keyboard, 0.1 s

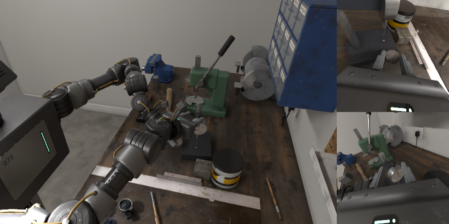R 92 514 681, 61 26 75, 78 0 -63, 46. L 32 656 718, 69 55 -47, -56 0 -83, 39. Camera 721, 0 58 81, 100 0 0

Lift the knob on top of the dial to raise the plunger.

L> d7 w5 q2 x10
